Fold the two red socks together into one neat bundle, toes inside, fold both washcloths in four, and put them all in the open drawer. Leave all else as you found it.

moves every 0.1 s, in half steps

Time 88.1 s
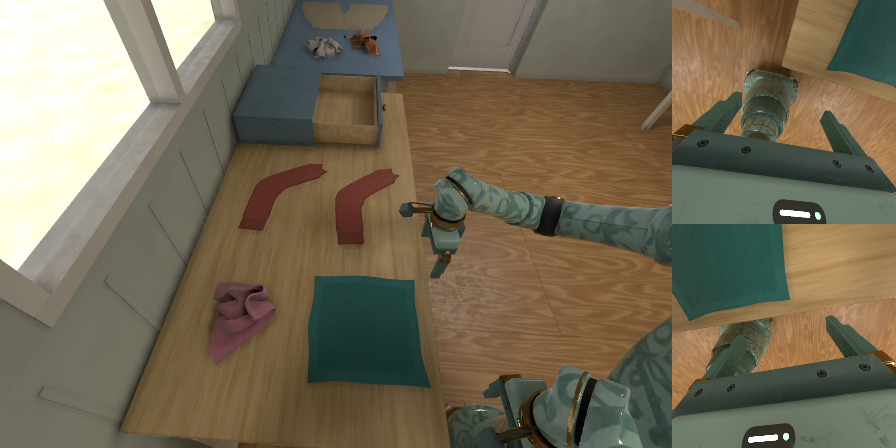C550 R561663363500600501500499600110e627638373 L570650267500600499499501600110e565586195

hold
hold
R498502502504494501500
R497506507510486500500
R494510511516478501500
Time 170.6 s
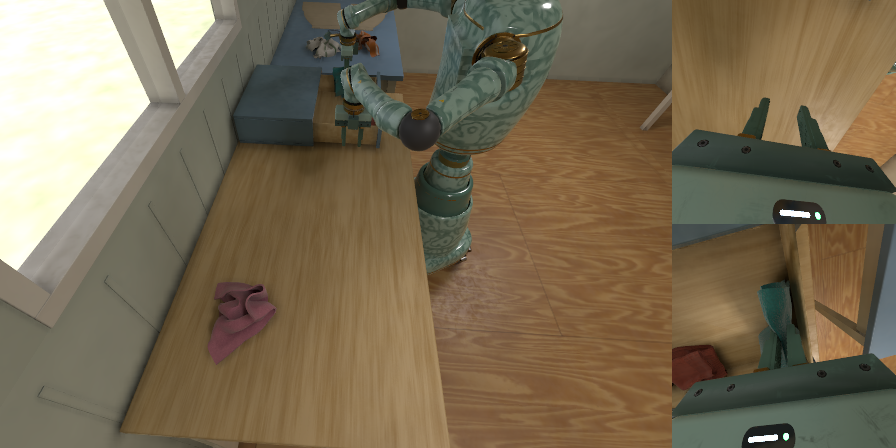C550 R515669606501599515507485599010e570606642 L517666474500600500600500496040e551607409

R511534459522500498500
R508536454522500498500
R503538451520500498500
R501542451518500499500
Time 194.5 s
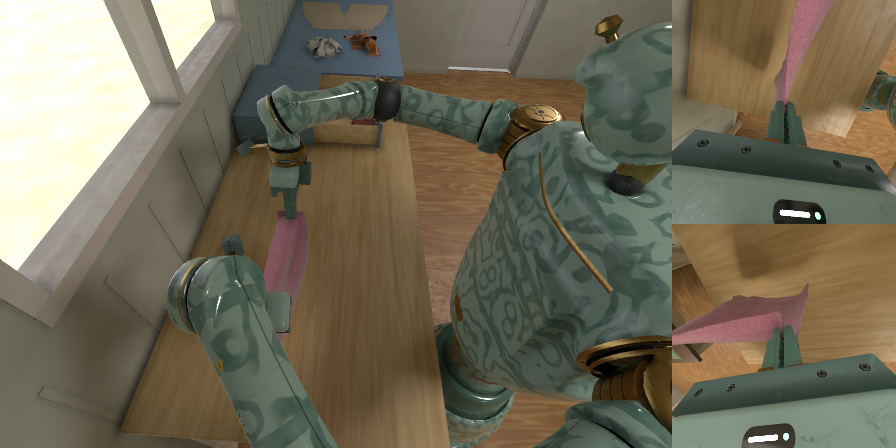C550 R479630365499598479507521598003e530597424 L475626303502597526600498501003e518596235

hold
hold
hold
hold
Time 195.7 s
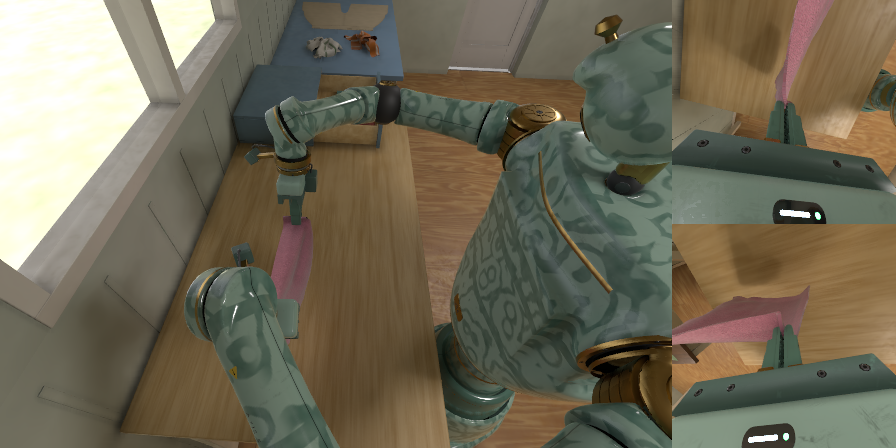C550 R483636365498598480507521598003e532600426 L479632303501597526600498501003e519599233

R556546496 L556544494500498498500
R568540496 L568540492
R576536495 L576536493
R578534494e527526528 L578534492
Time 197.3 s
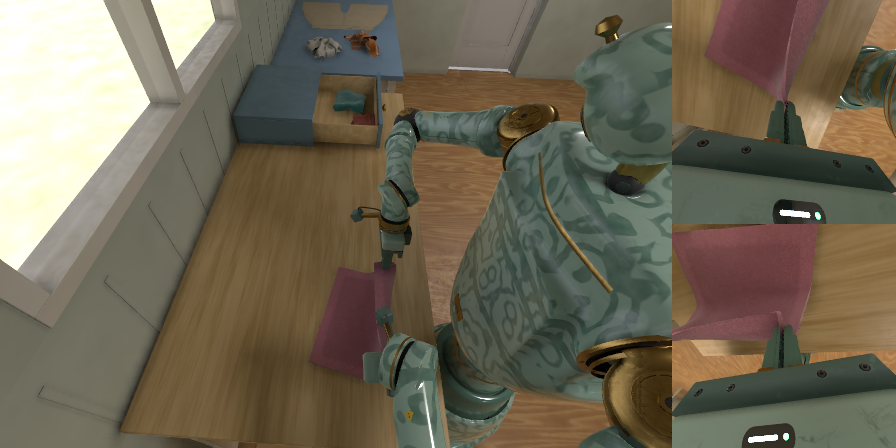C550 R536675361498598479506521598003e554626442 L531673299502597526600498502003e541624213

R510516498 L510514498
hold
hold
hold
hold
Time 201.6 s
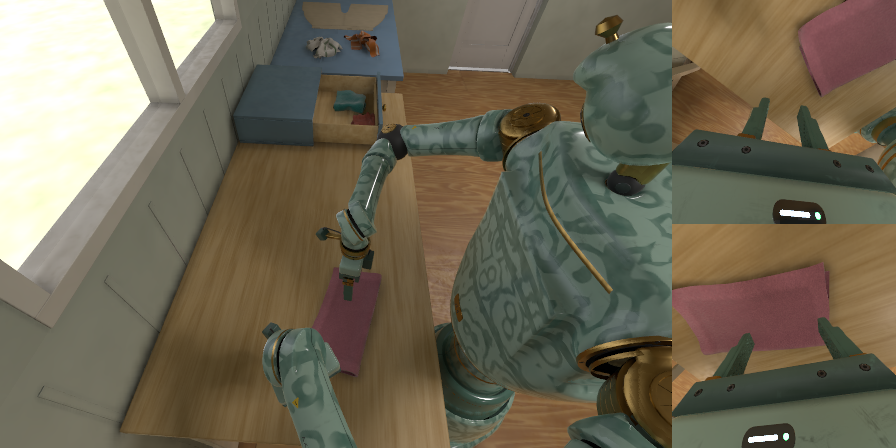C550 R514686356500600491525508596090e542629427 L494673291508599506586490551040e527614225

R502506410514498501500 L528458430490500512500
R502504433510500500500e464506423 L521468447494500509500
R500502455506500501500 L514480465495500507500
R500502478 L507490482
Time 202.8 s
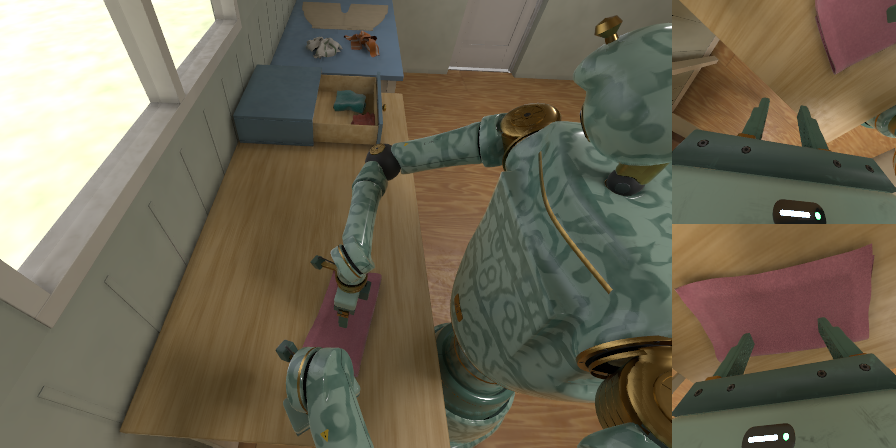C550 R511690341500600501528499596090e533631409 L499666279500600500586500551040e533609214

R483538505500506500500
R492542501
R498538500
R500530500498500500500
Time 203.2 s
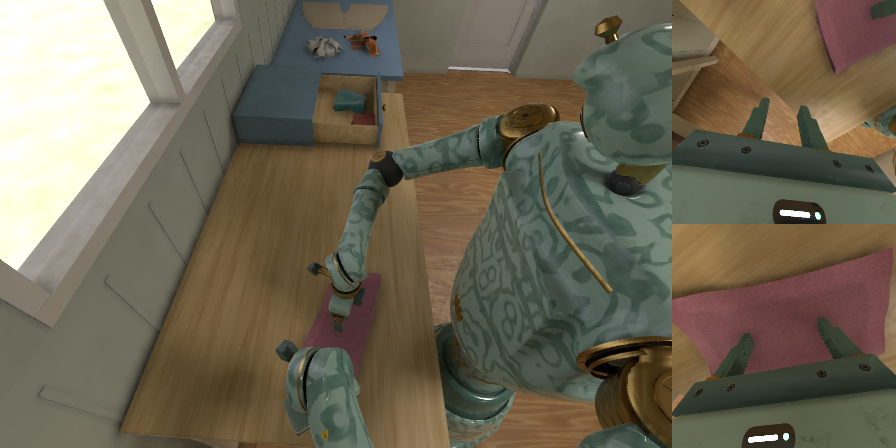C550 R509699342500600501530499595090e536635407 L499666279500600500586500551040e533609214

R500520500
R500514502
R500510502
hold
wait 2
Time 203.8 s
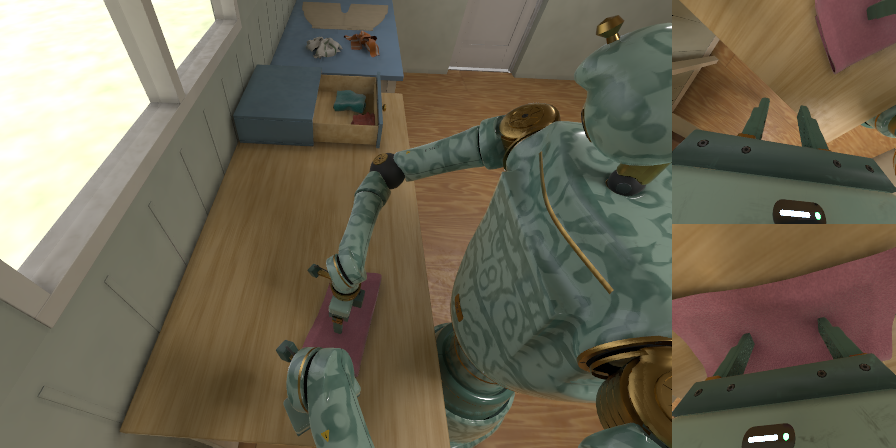C550 R509701342500600500530500595090e537636407 L499666279500600500586500551040e533609214

R500506502
R500506502500500500490
R500504502
R503504504500500500490
R503506504500500500490
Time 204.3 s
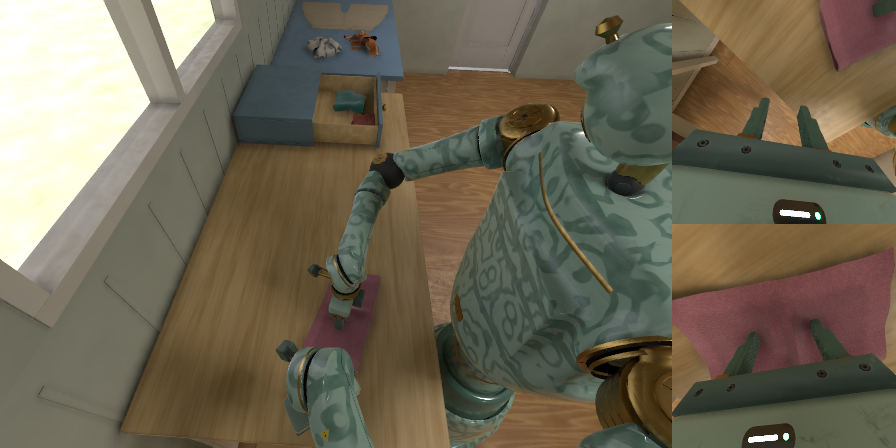C550 R509701342500600500530500595072e536636407 L499666279500600500586500551040e533609214

R503506504500500500490
R503504504500500500490
R503506504500500500490
R503506504500500500490
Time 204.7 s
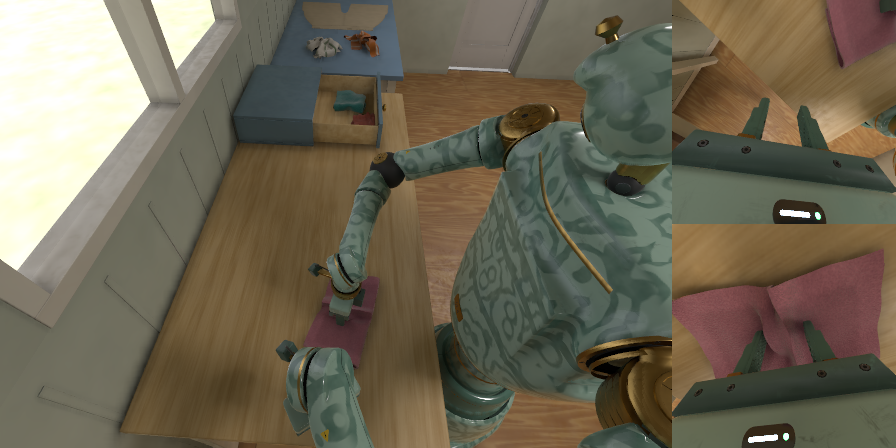C550 R509701342500600500530500595053e537636408 L499666279500600500586500551040e533609214

R503504504500500498490
R501504504500500498490
R501506504500500500490
R503506504500500500490
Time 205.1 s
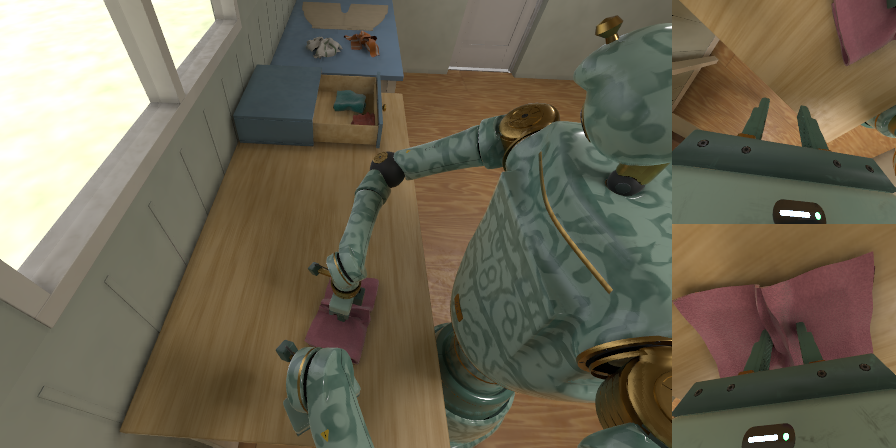C550 R509701343500600500530500595034e537636408 L499666279500600500586500551040e533609214

R503504504500500500490
R503504504500500500490
R503506504500500500490
R503504504502500500490
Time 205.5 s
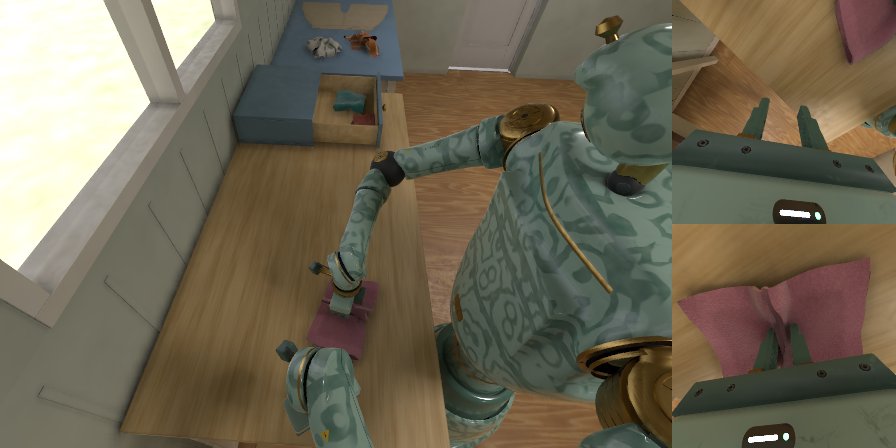C550 R509700343500600500530500595018e537636409 L499666279500600500586500551040e533609214

R503504504502502498491
R502504502500502498492
R502504502500500500494
R502504502500500500494
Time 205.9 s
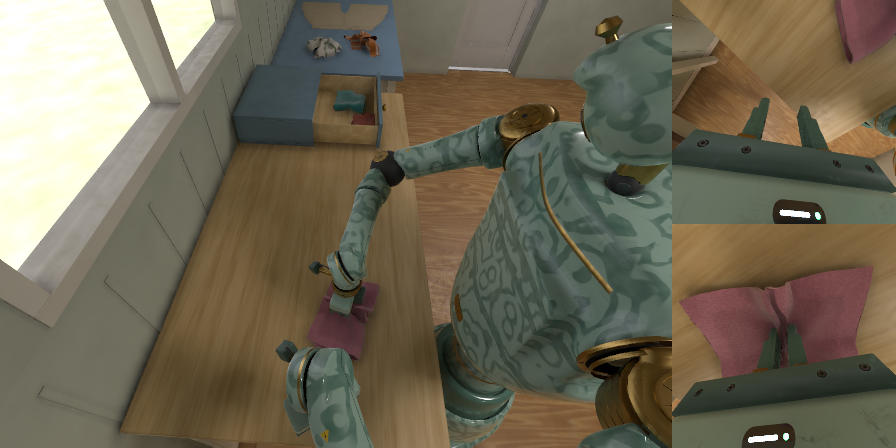C550 R509700344500600500530500595011e537636409 L499666279500600500586500551040e533609214

R502504502500500500494
R502504502500500500494
R502504502500500500495
hold
R502502502
R502490502
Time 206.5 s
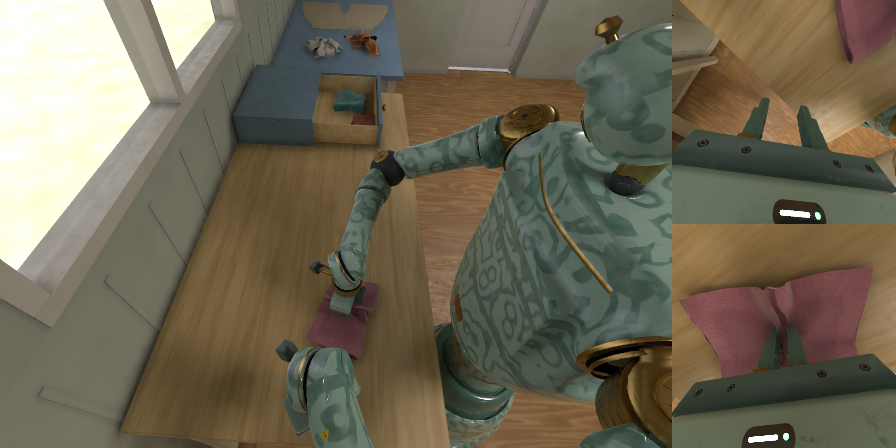C550 R509700344500600500530500595011e537636409 L499666279500600500586500551040e533609214

R500472502
R500444500
R500422502
R499410504502498498500
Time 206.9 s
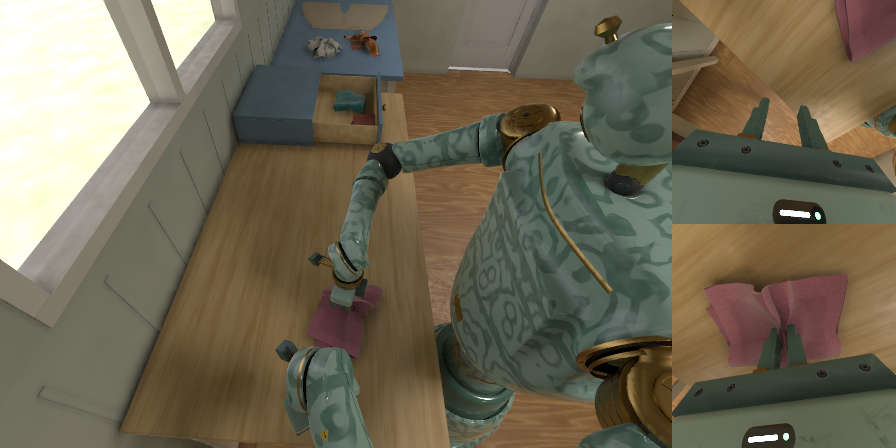C550 R510689344499600500530500595011e534630411 L499666279500600500586500551040e533609214

R496408511
R490408522500496498500
R486412533500492500500
R483414540500490500500e497444531
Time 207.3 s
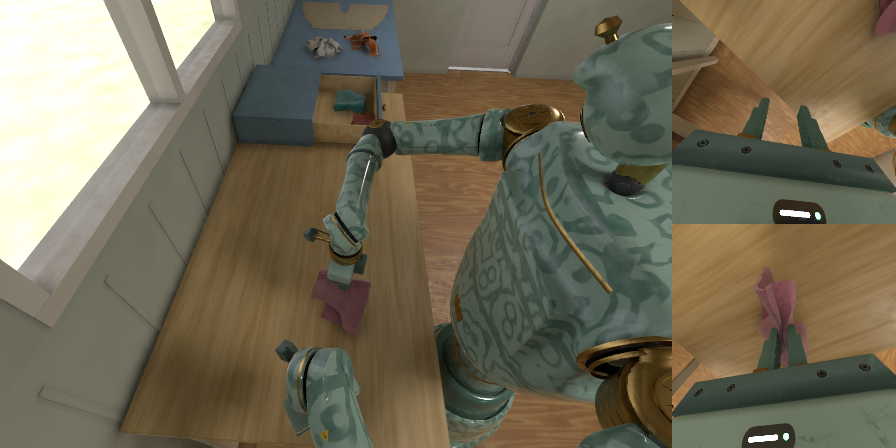C550 R508670348500600500527500596011e530616416 L499666279500600500586500551040e533609214

R481416544502488500500e502448532
R478422551502488498500
R474432559502488498500
R469444568500490500500
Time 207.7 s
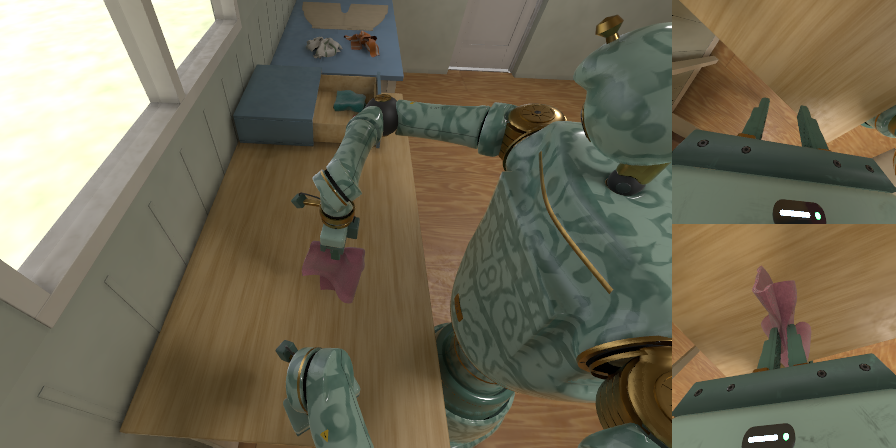C550 R504655357501600500520500598011e531606424 L499666279500600500586500551040e533608214

R467456575500490500500
R464462582502490500500
R464464582502490500500e525486536
R465466579500490500500e521492529
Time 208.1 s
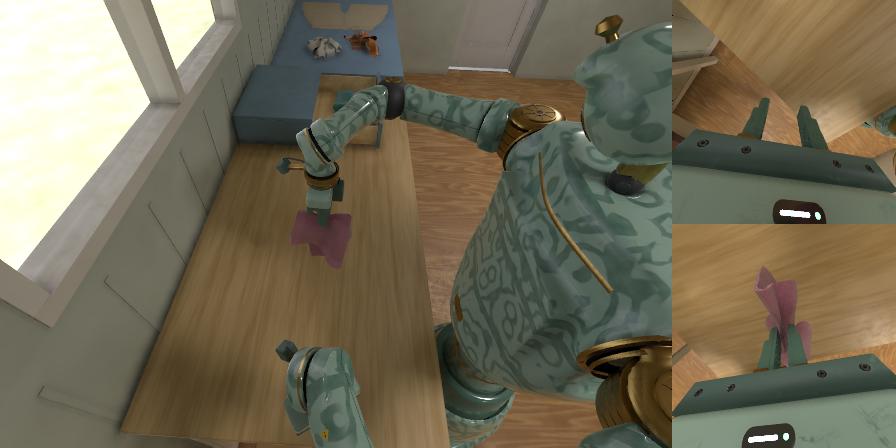C550 R496645374501600500513500599011e536601433 L499666279500600500586500551040e533608214

R468470573500492500500
R475476555502494502500
R484482535502496502500
R493492518
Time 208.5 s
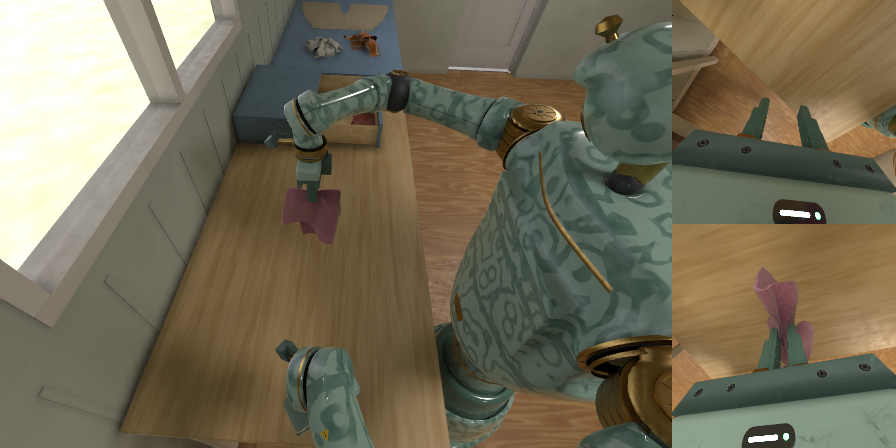C550 R490639387500600500508500600011e539599437 L499666279500600500586500551040e534608214

R499498504500498500500
hold
hold
hold
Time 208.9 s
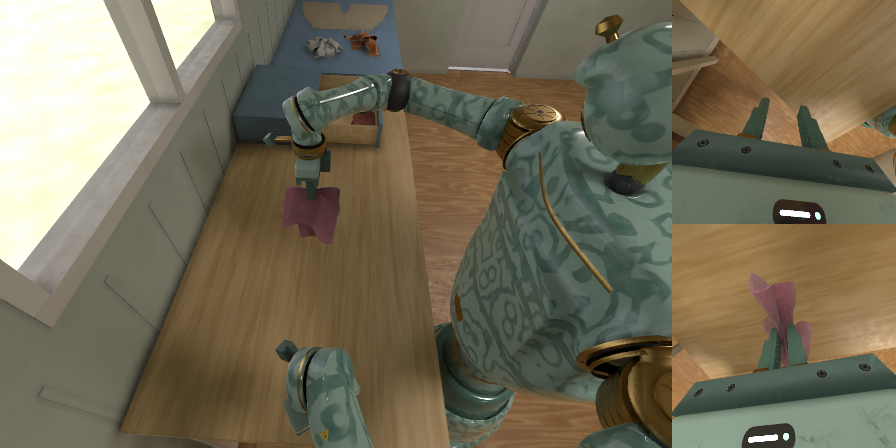C550 R489638389500600500507500600011e539599437 L499666279500600500586500551040e533608214

hold
hold
hold
hold
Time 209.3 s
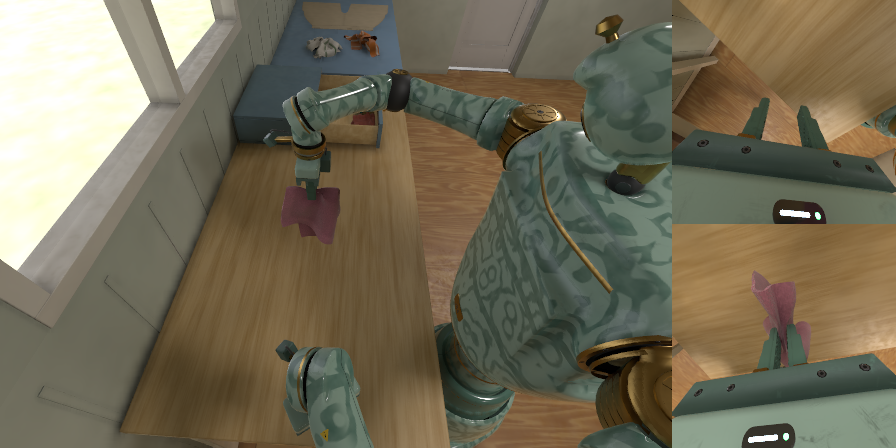C550 R489638388500600500507500600011e539599437 L499666279500600500586500551040e533608214

hold
hold
hold
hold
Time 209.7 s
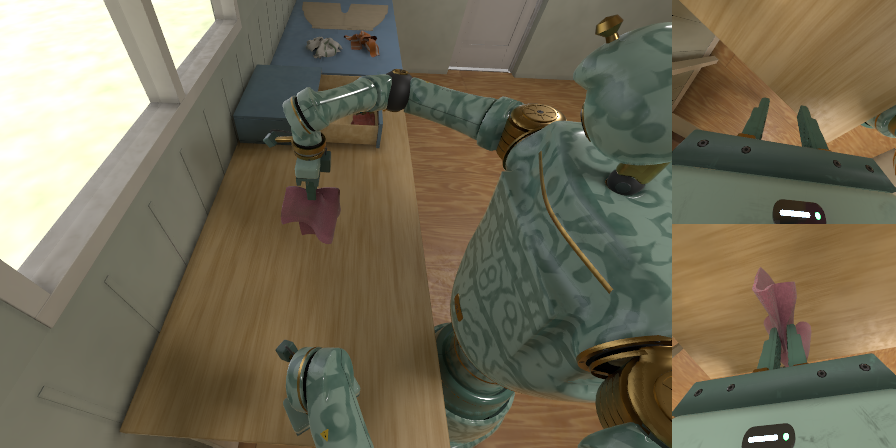C550 R489638388500600500507500600011e539599437 L499666279500600500586500551040e533608214

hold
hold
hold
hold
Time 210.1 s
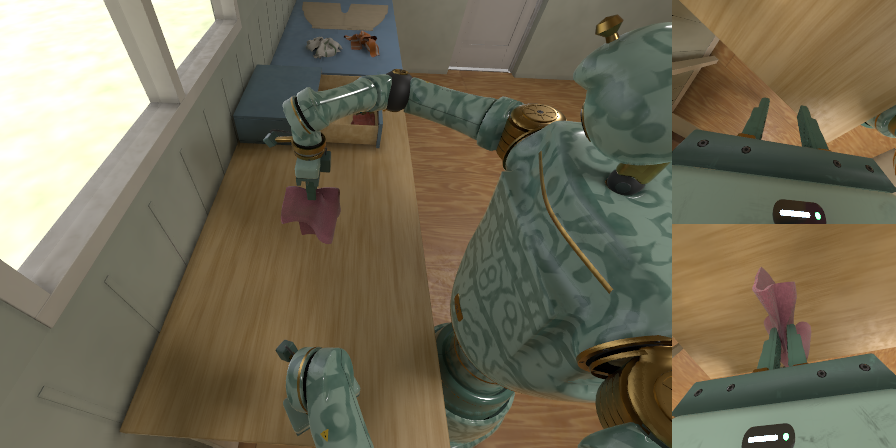C550 R489638388500600500507500600011e539599437 L499666279500600500586500551040e533608214

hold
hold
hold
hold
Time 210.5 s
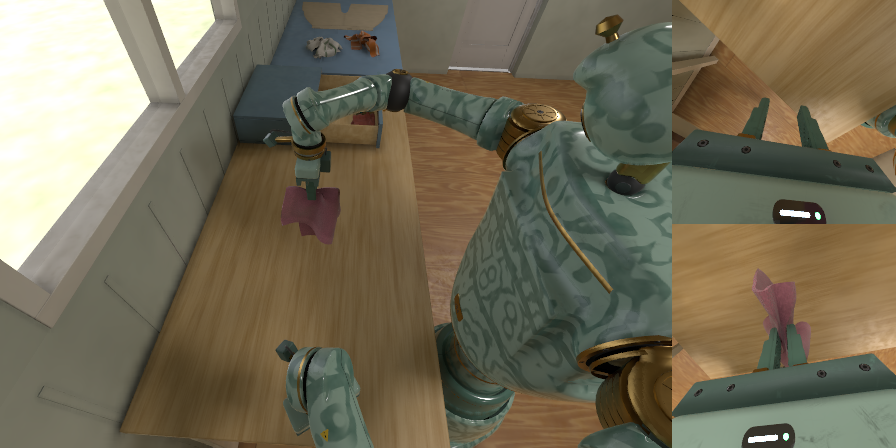C550 R489638388500600500507500600011e539599437 L499666279500600500586500551040e533608214

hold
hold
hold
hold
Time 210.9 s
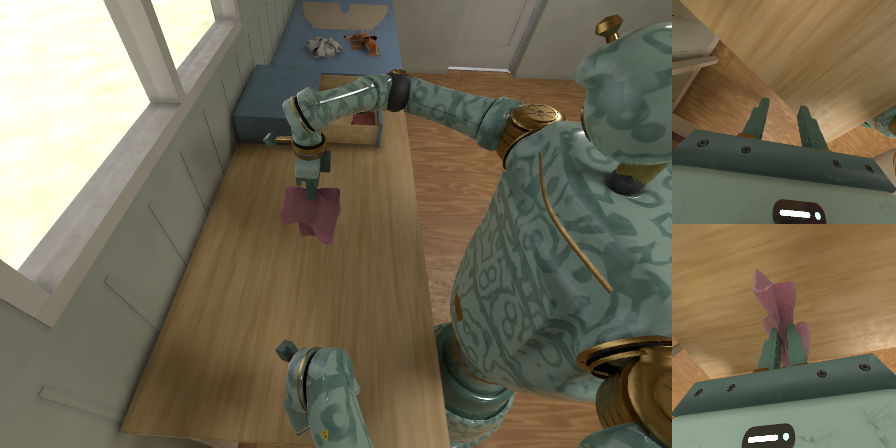C550 R489638388500600500507500600011e539599437 L499666279500600500586500551040e533608214

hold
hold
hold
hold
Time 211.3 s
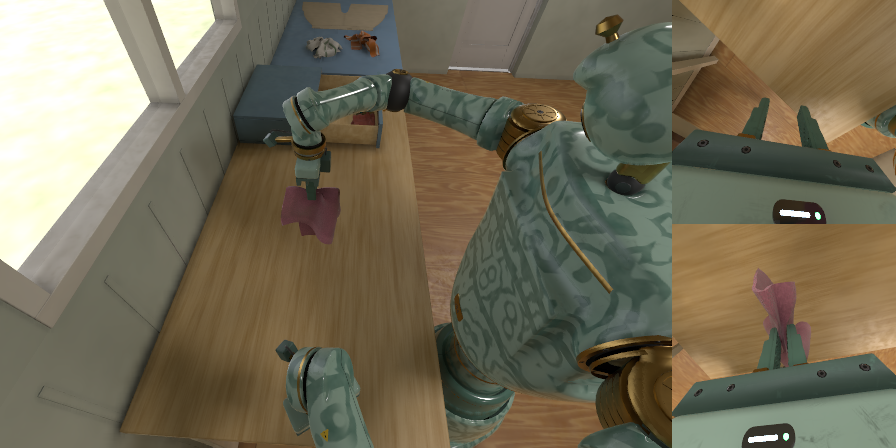C550 R489638388500600500507500600011e539599437 L499666279500600500586500551040e533608214

B500496500
B500491500
R501500504 B500486500
B500482500
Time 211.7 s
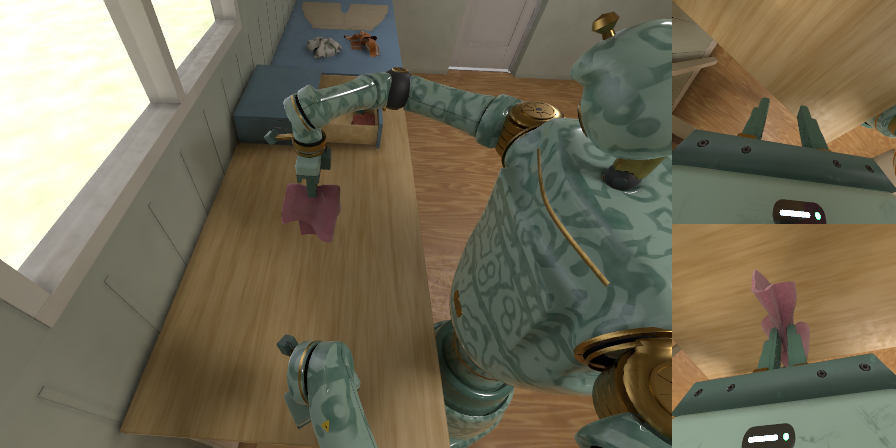C550 R489638392501600500507500600011e540599440 L499666282500600500586500551040e534608218

B500477499
B499472499
B499467500
B500463500
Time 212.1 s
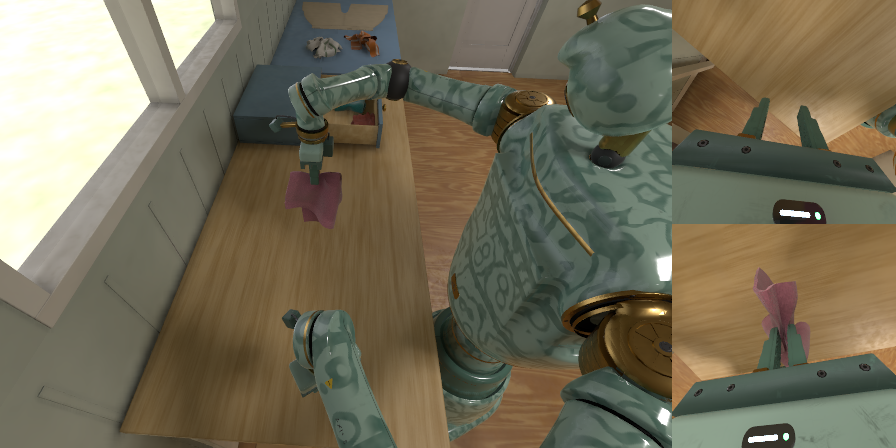C550 R491638404501600500507500600011e541599452 L500666294500600500586500551040e535608229

B500459499
B499456499
B499452500
B500448500
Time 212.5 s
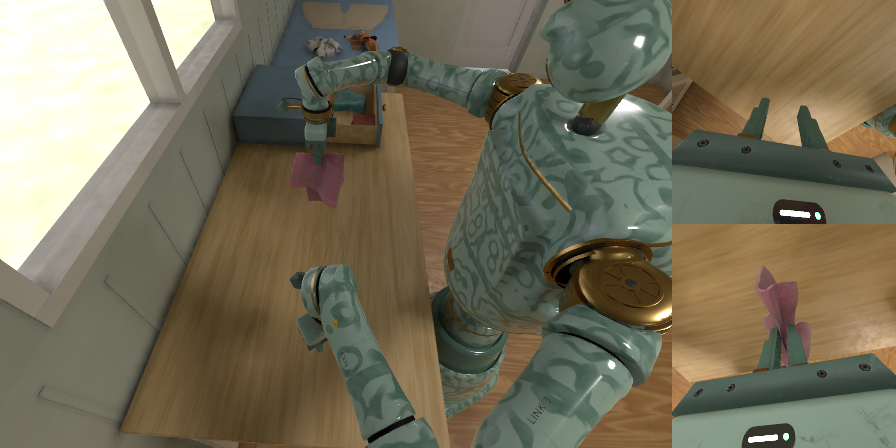C550 R492638423501600500508500600011e543599471 L502666313500600500586500551040e536608248

B500445499
B499443499
B499441499
B499440499
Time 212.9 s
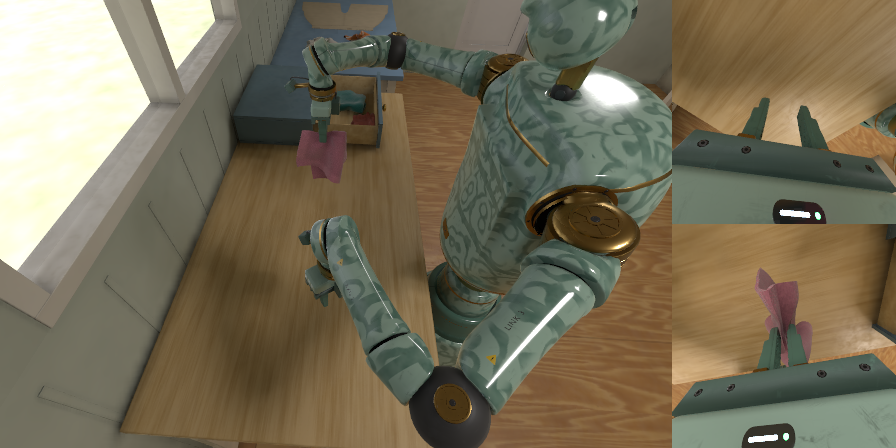C550 R494638444501600500508500600011e545599496 L504666335500600500586500551040e538608273

B499438499
B499437499
B500436499
B500436499
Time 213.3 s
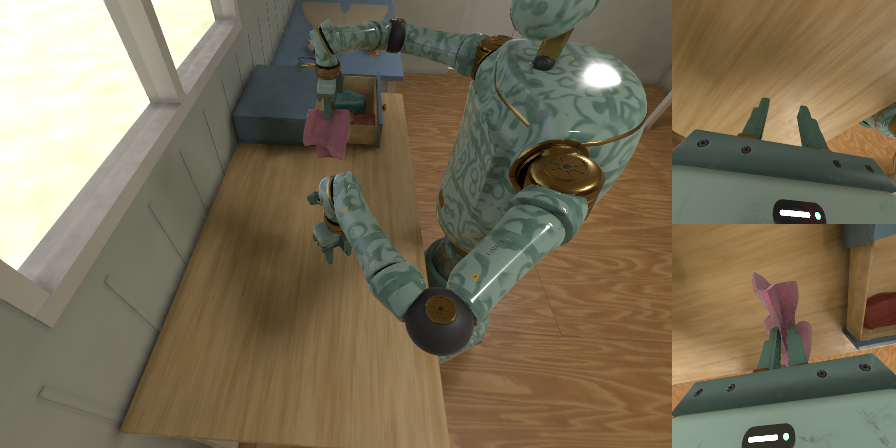C550 R497638475500600500508500600011e548599523 L506666365500600500586500550040e540608301

B499435499
B499436499
B499437499
B499439499
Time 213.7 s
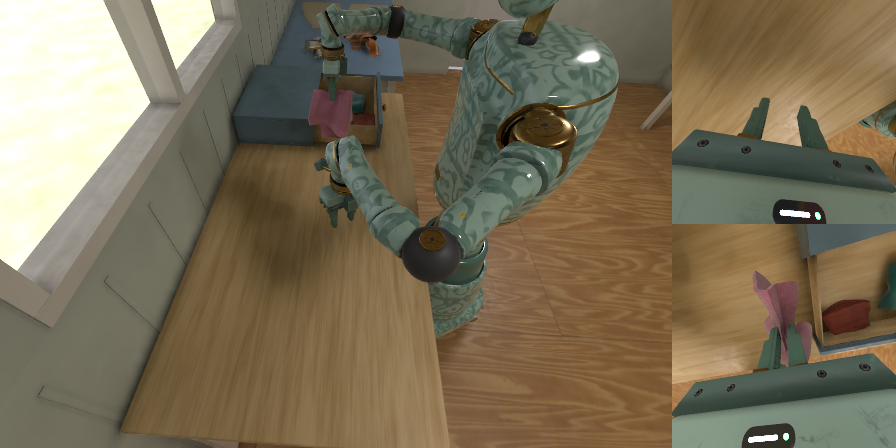C550 R500638503500600500508500600011e551599551 L509666393500600500587500550040e542608328

B499441500
B500443500
B500445499
B499447499
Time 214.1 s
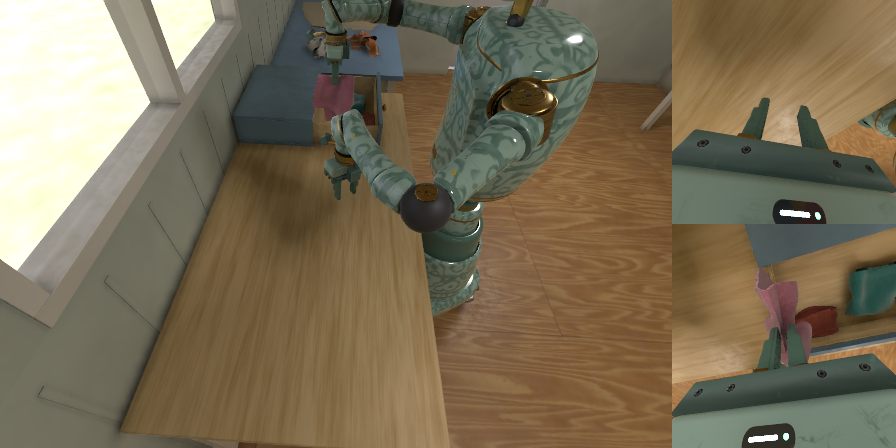C550 R503638528500600500509500600011e554599576 L511666418500600500587500550040e545608354

B499450499
B499454499
B500458499
B500462500
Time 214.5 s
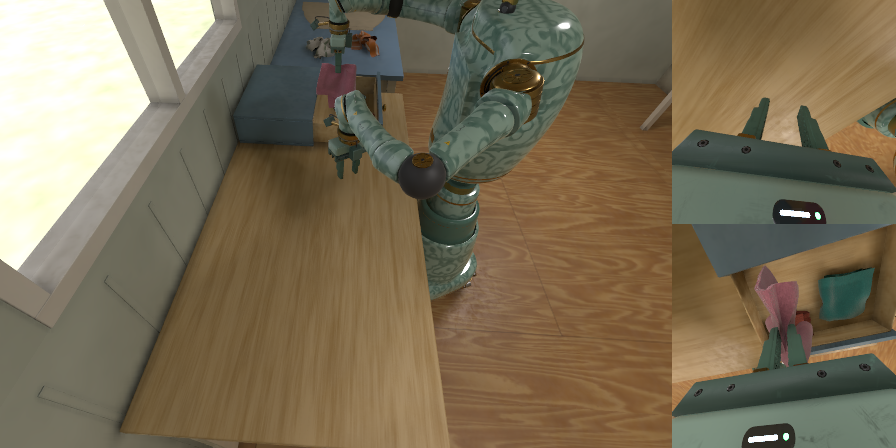C550 R505638549500600500509500600011e556599597 L513666439500600500587500550040e546608374

B500466500
B499471500
B499475500
B500480500
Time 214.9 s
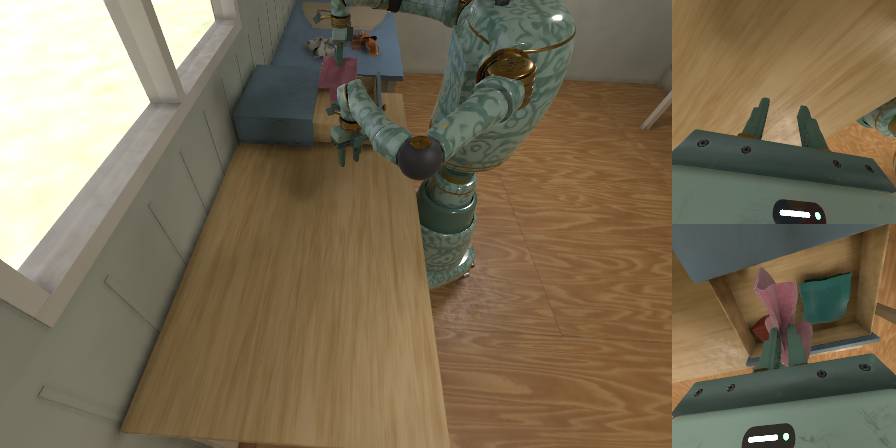C550 R506638561501600500509500600011e557599610 L514666451500600500587500550040e548608387

B500485499
B500490499
B500495500
hold
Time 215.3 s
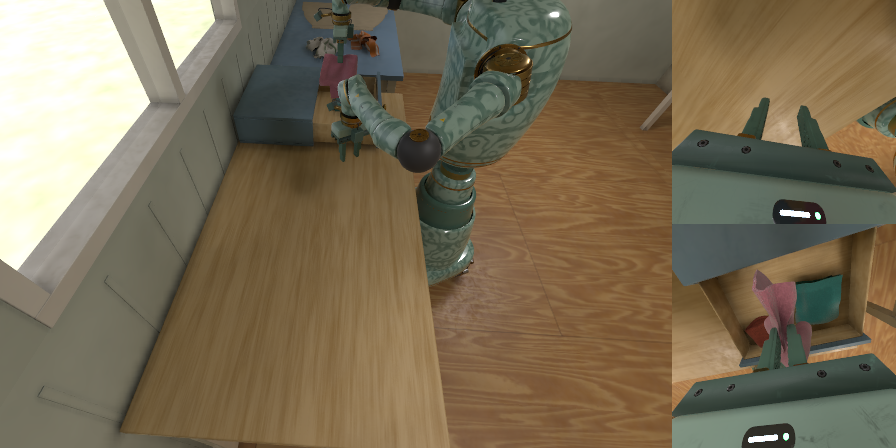C550 R507638567500600500509500600011e558599615 L515666457500600500587500550040e548608392

hold
hold
hold
hold
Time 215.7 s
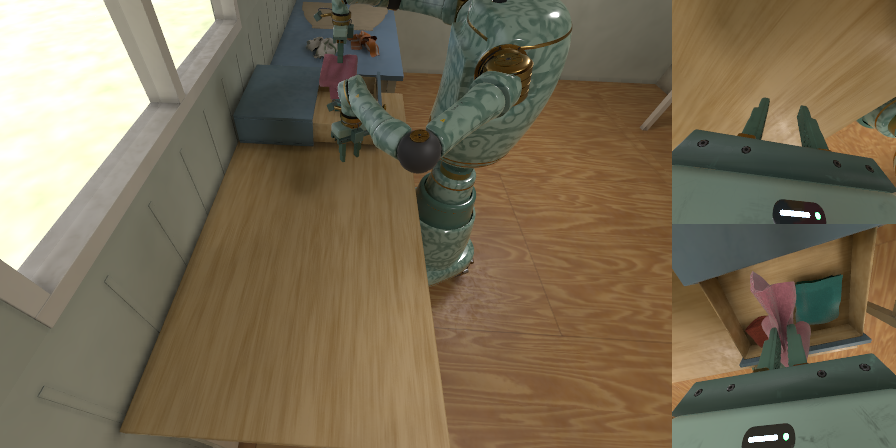C550 R507638567501600500509500600011e558599614 L515666457500600500587500550040e548608392

hold
hold
hold
hold
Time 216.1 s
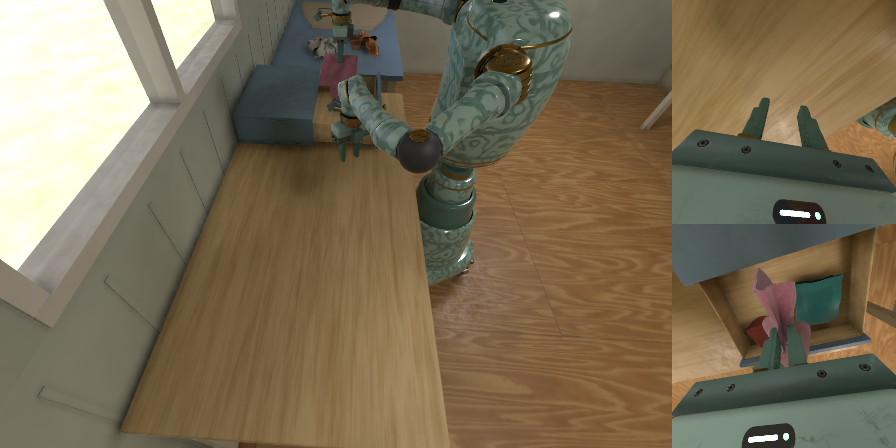C550 R507638567500600500509500600011e558599614 L515666457500600500587500550040e548608392

hold
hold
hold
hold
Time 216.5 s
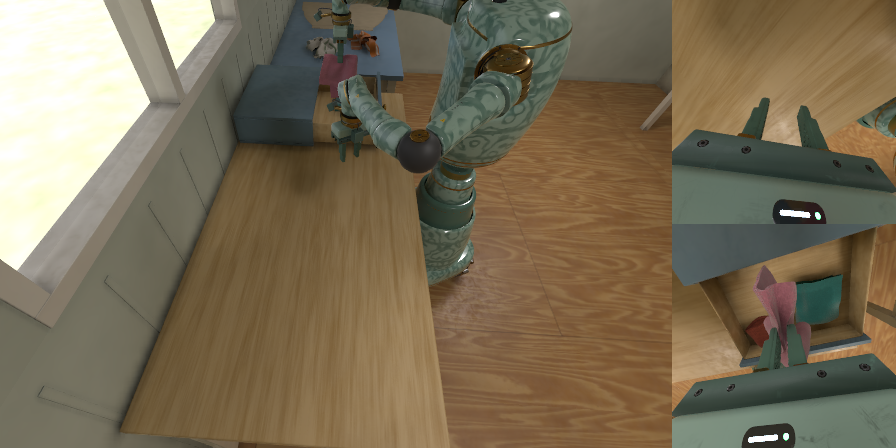C550 R507638567500600500509500600011e558599614 L515666457500600500587500550040e548608392

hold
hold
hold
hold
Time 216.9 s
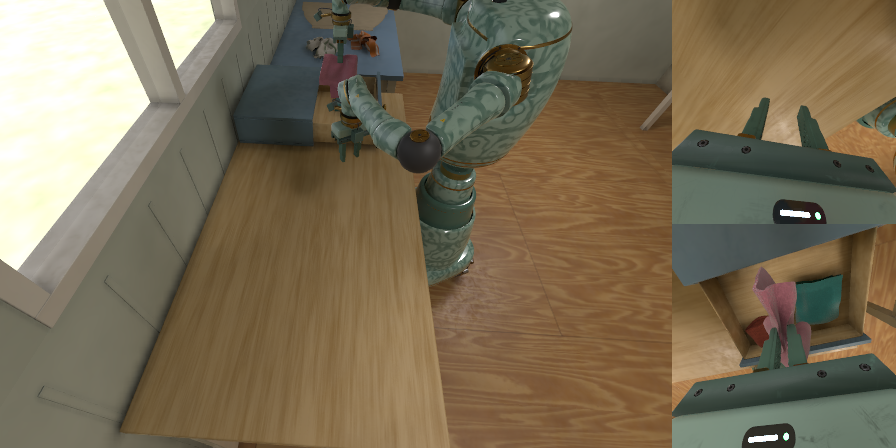C550 R507638567500600500509500600011e558599615 L515666457500600500587500550040e548608392

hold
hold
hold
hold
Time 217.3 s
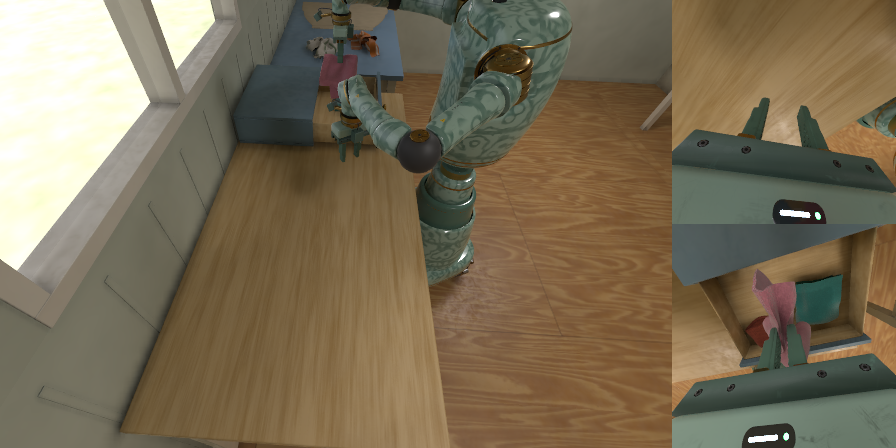C550 R507638567500600500509500600011e558599614 L515666457500600500587500550040e548608392

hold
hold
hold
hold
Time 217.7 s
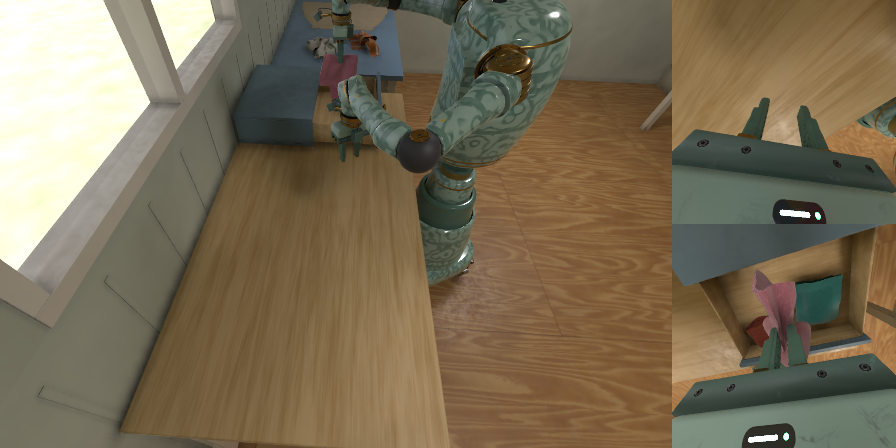C550 R507638567500600500509500600011e558599614 L515666457500600500587500550040e548608392

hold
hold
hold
R500510500506498499500
